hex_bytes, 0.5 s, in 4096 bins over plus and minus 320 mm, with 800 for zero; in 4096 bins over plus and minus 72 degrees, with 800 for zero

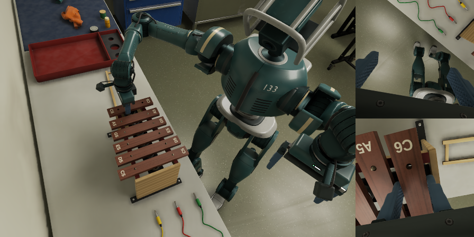R -136 806 640, 0 100 1, -43 -1 90, 37. L 321 506 218, 0 100 0, -76 0 65, 110. Base. Camera 1029, 8 80 59, 100 -10 0

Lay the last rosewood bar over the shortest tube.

8017FE85E80080080086A800800800800800800000800800800
